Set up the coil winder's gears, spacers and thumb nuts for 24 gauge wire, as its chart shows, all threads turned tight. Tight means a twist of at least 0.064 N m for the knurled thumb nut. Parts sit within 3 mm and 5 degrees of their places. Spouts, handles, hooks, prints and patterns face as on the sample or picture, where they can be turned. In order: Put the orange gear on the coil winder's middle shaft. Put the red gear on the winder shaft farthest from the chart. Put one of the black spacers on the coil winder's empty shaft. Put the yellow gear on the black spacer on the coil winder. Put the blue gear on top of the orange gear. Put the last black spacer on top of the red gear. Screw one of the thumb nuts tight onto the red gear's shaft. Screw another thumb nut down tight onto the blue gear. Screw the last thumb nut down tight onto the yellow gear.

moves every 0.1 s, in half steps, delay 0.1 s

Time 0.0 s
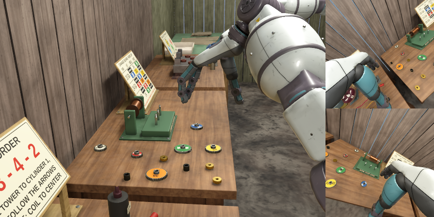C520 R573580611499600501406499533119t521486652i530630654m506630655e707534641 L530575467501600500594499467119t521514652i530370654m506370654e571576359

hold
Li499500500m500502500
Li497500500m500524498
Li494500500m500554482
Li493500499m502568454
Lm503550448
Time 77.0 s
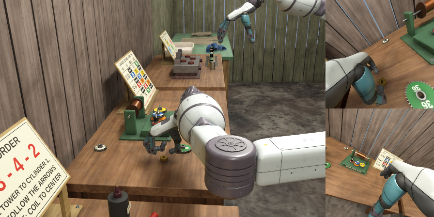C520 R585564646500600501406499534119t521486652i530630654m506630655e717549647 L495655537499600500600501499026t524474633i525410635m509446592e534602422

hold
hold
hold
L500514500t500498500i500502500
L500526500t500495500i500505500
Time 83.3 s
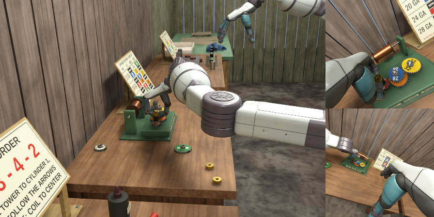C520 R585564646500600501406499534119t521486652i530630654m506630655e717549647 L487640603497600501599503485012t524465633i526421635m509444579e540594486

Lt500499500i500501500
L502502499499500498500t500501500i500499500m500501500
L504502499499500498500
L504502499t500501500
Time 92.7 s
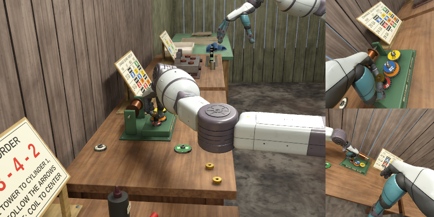C520 R585564645500600501406499534119t521486652i530630654m506630655e717549647 L485641603500600500567500426010t524464633i526424635m509445579e536599474

hold
hold
Lt502486494i502513493
Lt501494498i501506498
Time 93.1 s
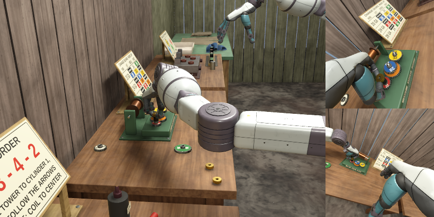C520 R585564646500600501406499534119t521486652i530630654m506630655e717549647 L486641603500600500568500426010t524464633i526424635m509445579e536599474

L505496503t500501500i500501500
L503492503i500499500
L503482503
L508470497t500501499i500500499
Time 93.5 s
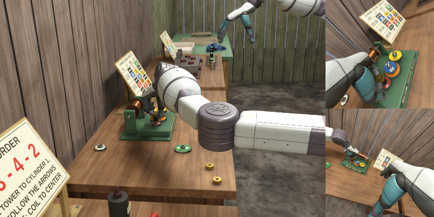C520 R585564646500600501406499534119t521486652i530630654m506630655e717549647 L486640603500600500567500426013t524466634i526421636m509445579e536598474

L519460475500498500500t500502499i500499499
L532464445500494500500t500506500i499493499m500501503
L543476420500490500500t501508500i499489499m500501507
L553494405500484500500t501508500i499490500m500502509
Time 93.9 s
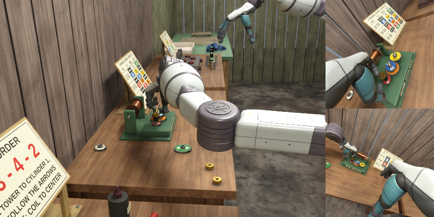C520 R585564646500600501406499534119t521486652i530630654m506630655e717550647 L494633591499600501571501430023t524473633i525414635m509446583e533596463

L557508399497478499500t500504500m500501509
L558514401497474499500t500501500m500500507e494498407
L558516403497470499500t500499500e498494412
L558518401499468496500m500499503e501496422
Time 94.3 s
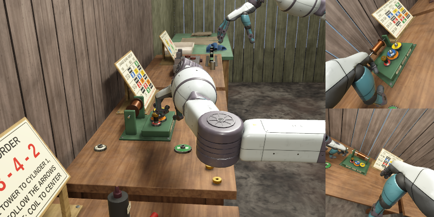C520 R585564646500600501406499534119t521486652i530630654m506630655e717550647 L506635570499600501584502445026t524475633i525410635m509446592e532595443

L558518401499468496500t500499500e503500427
L558518401497466499500e505500433
L558520401497466499500e507502439
L558518401497466497500e508502442
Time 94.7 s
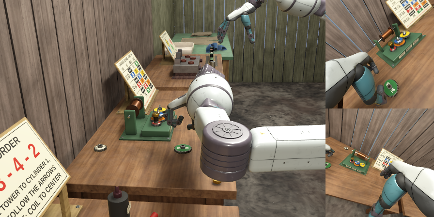C520 R585564646500600501406499534119t521486652i530630654m506630655e717550647 L518638550499600502594502466026t524474633i525410635m509446593e533596427

L558520401497468497500e510502442
L558522403497470497500e511504446
L556528403497472499500e513508443
L554538408497474499500
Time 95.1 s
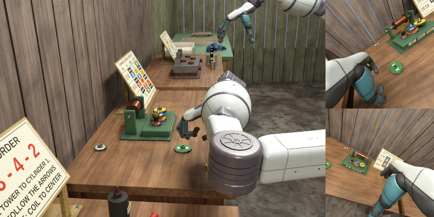C520 R585564646500600501406499534119t521486652i530630654m506630655e717550647 L531643530499600501599501487026t524474633i525410635m509446593e536597414

L544546424497478499500
L532552445497484497500
L519550468
L506538485497496499500e503512497
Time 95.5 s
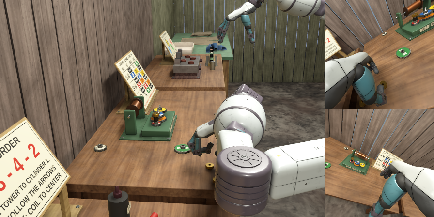C520 R585564646500600501406499534119t521486652i530630654m506630655e717550647 L537653519500600501600500496026t524474633i525410635m509446593e538603406

L501520497
hold
hold
hold
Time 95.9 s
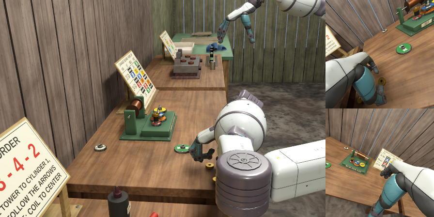C520 R585564646500600501406499534119t521486652i530630654m506630655e717549647 L537655519500600500600500497026t524474633i525410635m509446593e538604406

hold
L500514500t500497500i500503500
L502528499t500495500i500505500
L501534497
L499528498t500496500i501505500
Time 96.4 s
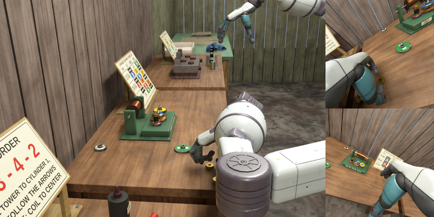C520 R585564646500600501406499534119t521486652i530630654m506630655e717549647 L537659519500600500600500497020t524470633i525414635m509446593e538606406

L500516500i501505500
Li501505500
Lt500498500i500505500
L500500500t500497500i500505500
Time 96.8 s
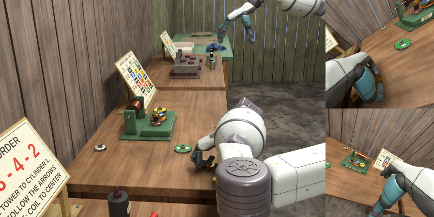C520 R585564646500600501406499534119t521486652i530630654m506630655e717549647 L537661519500600500600500497015t524468633i526419635m509446593e538608406

Lt500501500i500501500
Lt500498499i500503499m500500498
Lt500494498i501506497m500501496
Lt501491497i502507496
Lm500500496
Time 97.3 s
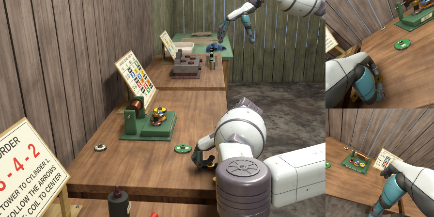C520 R585564646500600501406499534119t521486652i530630654m506630655e717549647 L537661519500600500600500497013t524466633i526421635m509446590e538608406

Lt501491497i502509497m500500496
Li501509497m500500496
Lm500500496
L500498500m500500496
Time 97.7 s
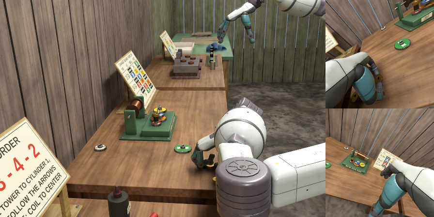C520 R585564646500600501406499534119t521486652i530630654m506630655e717549647 L537661519500600500600500497011t524465633i527421635m509446586e538608406

L500490500
L500478500m500500496
L497460505e497474505
L496444512e495464510
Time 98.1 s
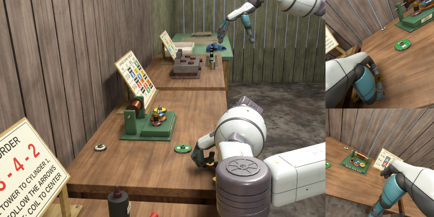C520 R585564646500600501406499534119t521486652i530630654m506630655e717549647 L537658519500600500600500497011t524465633i526421635m509446581e538605407

L487432530498502501500m500498498e490460533
L476430550e485464549
L467440572500502500500e483468569
L459454587500502500500e483470575
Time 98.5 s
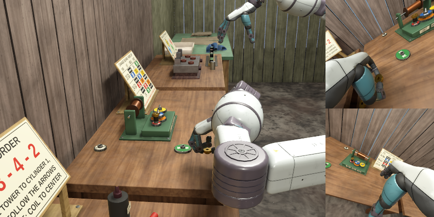C520 R585564646500600501406499534119t521486652i530630654m506630655e717549647 L533644527500600500600500496012t524465633i526421635m509444579e535598416

L456468595500504500500
L454478597
L454488597503504501500
L453488600503506501500e495490586
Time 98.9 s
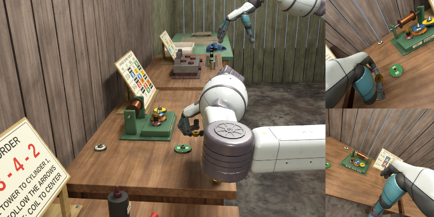C520 R585564646500600501406499534119t521486652i530630654m506630655e717549647 L522638549501600499600499493012t524465633i526421635m509444579e532595435

L453490600e498486583
L453488600501504502500
L453490600501504502500
L453492600503506501500
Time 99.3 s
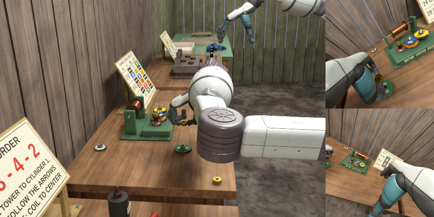C520 R585564646500600501406499534119t521486652i530630654m506630655e717549647 L514636568501600498600499490012t524465633i526421635m509444579e533592454

L453492600e512494587
L452490598503504503500e516490592
L453490600501504504500e521492590
L453492600501504504500e526494592
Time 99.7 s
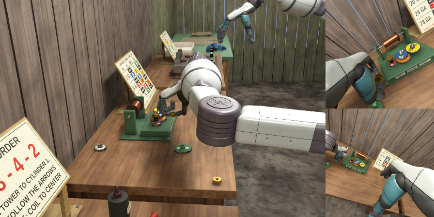C520 R585564646500600501406500534119t521486652i530630654m506630655e717549647 L502633591501600499599499487012t524465633i526421635m509444579e536591474

L453494600503504503500e531492595
L454498597
L459504585
L466512570501502504500
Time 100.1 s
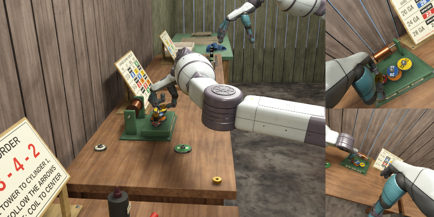C520 R585564646500600501406499534119t521486652i530630654m506630655e717549647 L493632611501600499599499485012t524465633i526421635m509444579e544590495

L475518546
L485520524
L492514509
L498506501
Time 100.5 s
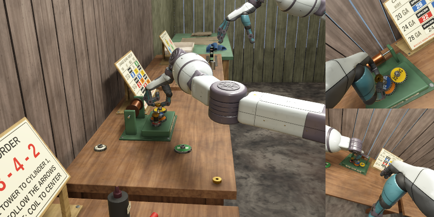C520 R585564646500600501406499534119t521486652i530630654m506630655e717549647 L490636618500600499599500484012t524465633i526421635m509444579e548592503

hold
hold
hold
hold
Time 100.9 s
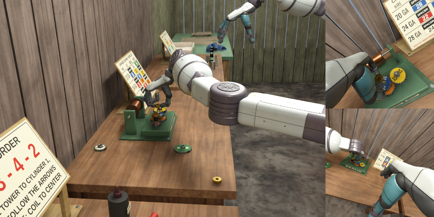C520 R585564646500600501406499534119t521486652i530630654m506630655e717549647 L490636618500600500599500484012t524465633i526421635m509444579e548592503

L499502498
L499506498
L499508498
L500510500
L500512500
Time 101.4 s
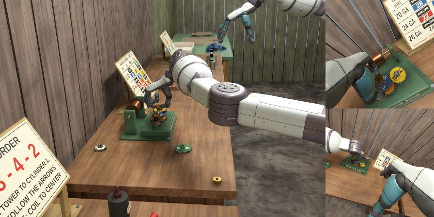C520 R585564646500600501406499534119t521486652i530630654m506630655e717549647 L490637617500600500599500484012t524465633i526421635m509444579e547593502

L502512499
L500510500
L500510500
L500510500
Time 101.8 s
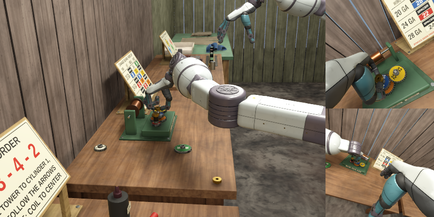C520 R585564646500600501406499534119t521486652i530630654m506630655e717549647 L489640617499600499599500484012t524465633i526421635m509444579e547594502

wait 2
L503502501t500496499i501506498
Lt500499500i500501500
L504502501t500501500i500499500
L506502500
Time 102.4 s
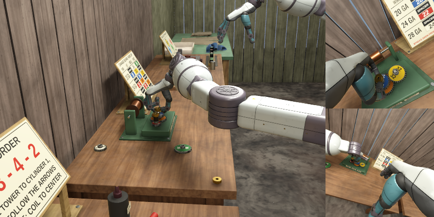C520 R585564646500600501406499534119t521486652i530630654m506630655e717549647 L490640617499600500599501484013t524465633i526419636m509444579e547595502

L507502502t500502500
L511502503t500502500i500501500
L527500512t500503500i500499499
L536500526t500502500e511494522
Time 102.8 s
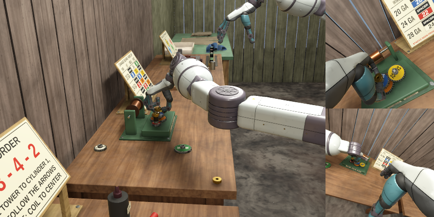C520 R585564646500600501406499534119t521486652i530630654m506630655e717549647 L491640618499600500599501485018t524468633i525414636m509444579e547595502

L515502539e524494541
L483502539i501507498e532498553
L454500515500500500500i500503499m500500501e523500530
L449500485i500499500m500501507
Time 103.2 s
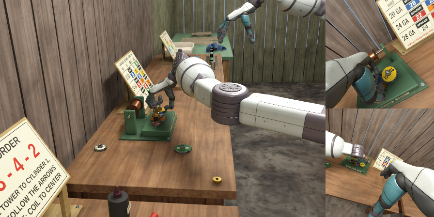C520 R586564646500600501406499534119t521486652i530630654m506630655e717549647 L491641625500600499599500484018t524469633i526417635m509444579e553594511

L473500465m500502509
L505500458m500502509
L494500456t497498500m500500506
L473500458t496498499
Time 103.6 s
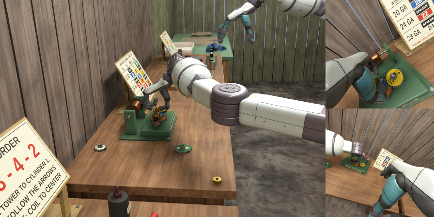C520 R586564646499600501406499534119t521486652i530630654m506630655e717549647 L488641618499600499599501484020t526471634i526415635m509446589e548595503

L486502458t497497499
L515504461t499496498m500500501e474496447
L546502487
L553496514t501500500m500500502
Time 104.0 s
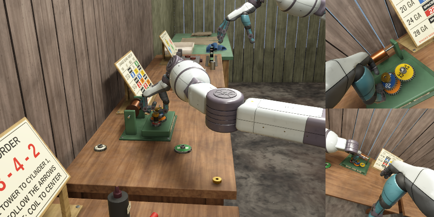C520 R584565646500600501406500533119t521486652i530630654m506630655e717550647 L488641610500600500599500484017t523468633i526415635m509446590e543595494

L526496535
L494500540
L504504545
L525504542i500504499
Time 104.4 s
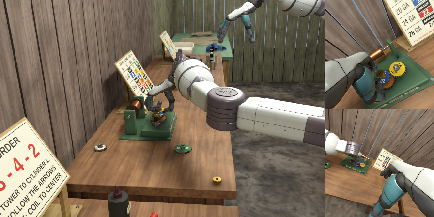C520 R585564645500600501406499534119t521486652i530630654m506630655e717549647 L492641617500600500599500485019t524468633i525412636m509445592e547595502

L511500541i500505499
L480500536i500507499
L454500513e521494533
L447502486i500500501m500500501
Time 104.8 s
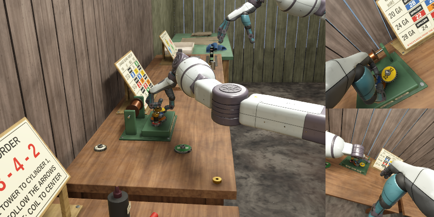C520 R586564646500600501406499534119t521486652i530630654m506630655e717549647 L490641625500600499599499484017t524469633i526417635m509445592e553594511

L473500465i500498500
L505500458i500498500
L494500456
L471502457t496498499
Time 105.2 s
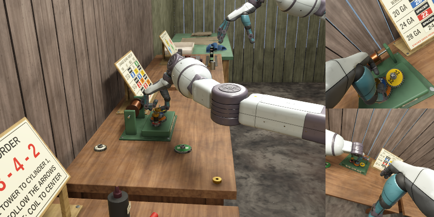C520 R586564646500600501406499534119t521486652i530630654m506630655e717550647 L488641619500600499599500484019t526470634i526415635m509445593e548595503

L486502458
L515504461t499496498e475496449
L546502487
L553498514t501500500
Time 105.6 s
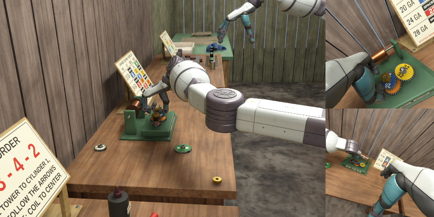C520 R584564646500600501406500533119t521486652i530630654m506630655e717549648 L488642610499600500599500485018t523468633i526415635m509445593e543594494

L526498535
L495502542
L504504543
L524502541i500505499
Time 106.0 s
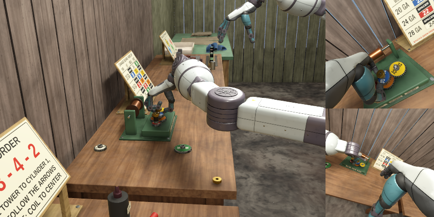C520 R585564645500600501406499534119t521486652i530630654m506630655e717549647 L492641617500600500599500485019t524468633i525412636m509445593e547595502

L511500541i501506499
L481500538i501508499
L454500513e521494531
L447502486i500499500
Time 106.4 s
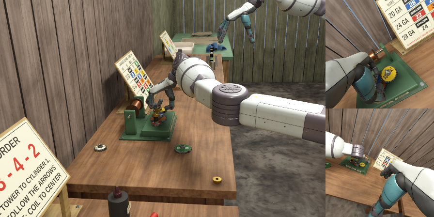C520 R586564646500600501406499534119t521486652i530630654m506630655e717549647 L490641625500600499599499484017t524469633i526417635m509445593e553594511

L473502465
L505500458
L493500454
L472500459t497498499
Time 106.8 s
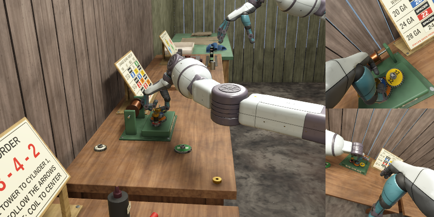C520 R586564646499600501406499534119t521486652i530630654m506630655e717549647 L488641618499600499599501484020t526471634i526415635m509445593e548595503

L484502459t497497498
L517504463e474498447
L546504487e486494471
L553498514t501500500
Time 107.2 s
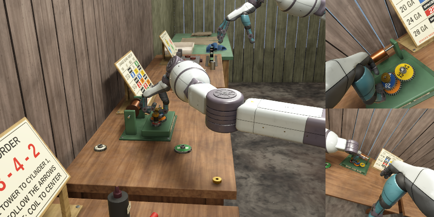C520 R584565646500600501406500533119t521486652i530630654m506630655e717550647 L488642610499600500599500484017t523468633i526415635m509445593e543595494

L526496534
L487500538
L477502533
L483502518
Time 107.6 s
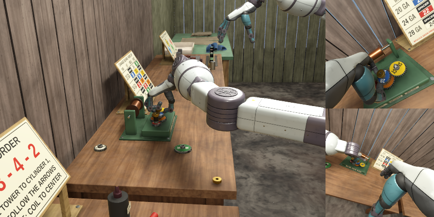C520 R585564645500600501406499534119t521486652i530630654m506630655e717549647 L491641616500600500599500485018t524468633i525414635m509445593e547595502

Li500502500
L497498499i500501500
Li500500501
Li500499500
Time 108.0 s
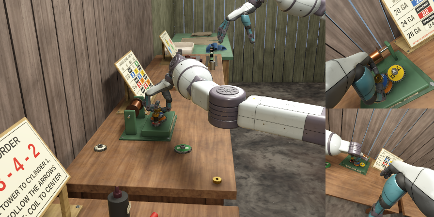C520 R585564645500600501406499534119t521486652i530630654m506630655e717549647 L490641618500600499599500484017t524468633i525416635m509445593e547595502

hold
hold
L498500501t500497501i500504500
L498500501500502500500t500496500i500505500
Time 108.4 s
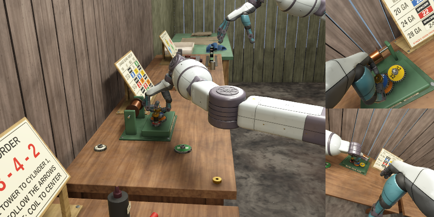C520 R585564646500600501406499534119t521486652i530630654m506630655e717549647 L489641618500600499599500484017t524468633i525416635m509445593e547595502

L499500503500510500500t500501500
L498500501500522500500t500501500i500505500
L496500501500530500500i500505500
L497500499502536499500i500501500e481504468
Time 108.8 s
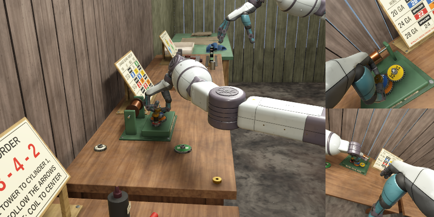C520 R585564646500600501406499534119t521486652i530630654m506630655e717550647 L489641618500600499596500474015t524468633i526421635m509445593e546596499

L500500500502538499500t501493498i501505497m500500498
L500500500502538499500t501487495i502510494m500501496
L498500501500538500500t502482493i503515492
L498500501500538500500t501484494m500500496
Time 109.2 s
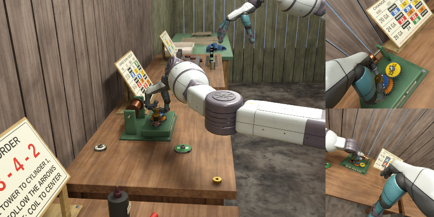C520 R585564646500600501406499534119t521486652i530630654m506630655e717550647 L489642618499600500586500449012t525466633i526422634m509446590e543598493

L498498501501538497500t501483494i503515494m500500496
L498498501501538497500m500500496e494510487
L498500501500538500500i503516493m500500496
L499500503500536500500m500500496
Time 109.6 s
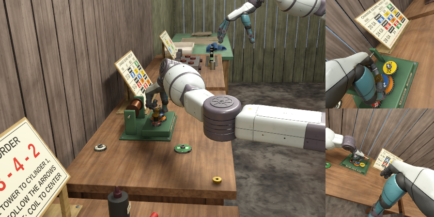C520 R585564646500600501406499534119t521486652i530630654m506630655e717549647 L489641618499600500569500427011t527465633i527422635m509446586e541600490

L500500500500488500500
Lm500500496
hold
hold
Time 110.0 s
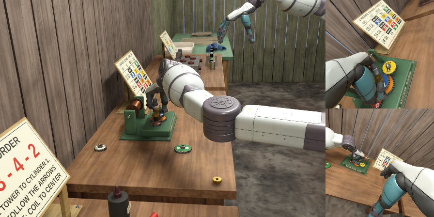C520 R585564646500600501406499534119t521486652i530630654m506630655e717549647 L489641618499600499570500429011t526465633i527422635m509446581e541600491

Lm500499498
Lt499491496i501509496m500499499
L500498500t500499500i500501500m500500501
Lt500501500i500499500
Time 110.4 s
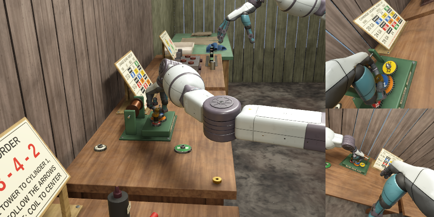C520 R585564646500600501406499534119t521486652i530630654m506630655e717549647 L489641618499600499570500429012t526466634i526422635m509445579e541600491

hold
L500492500t499501499i500500499
L500478500t500501499i500500499
L506466485t500505501i500496500
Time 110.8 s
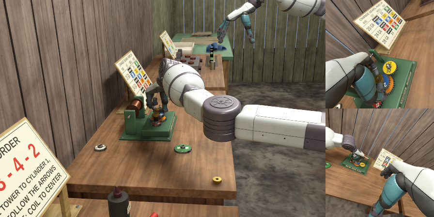C520 R585564646500600501406499534119t521486652i530630654m506630655e717549647 L489638618499600499570500429014t526468633i526420635m509446581e541599491

L516460459t499508500i499490500m500501505
L527466430500498500500t498508500i498490500m500500507e471484419
L535480408501494497500t498504499m500500508e467488395
L539496396499490498500t499500500m500499507
